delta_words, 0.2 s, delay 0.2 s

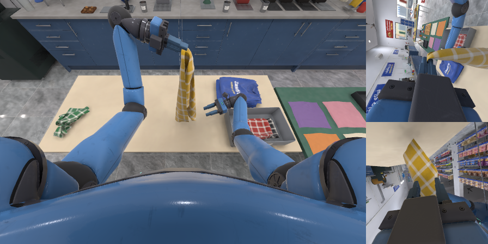R 157 685 444, -93 30 -21, 22 0 -97, 40. L 4 269 449, 94 31 -16, -31 95 0, 3. Base. Head 0 62. Camera 863, 0 88 47, 100 0 0

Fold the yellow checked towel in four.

L right 0 open 1 B500500500
